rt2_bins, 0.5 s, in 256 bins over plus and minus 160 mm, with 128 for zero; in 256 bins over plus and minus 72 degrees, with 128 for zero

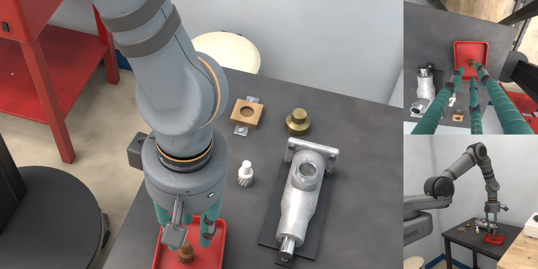R 551 -163 80, 0 -1 -100, -59 -81 0, 35. Camera 687 -506 792, -19 57 -80, 95 31 0

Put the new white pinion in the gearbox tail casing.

0 149 204 142 128 128 132 184
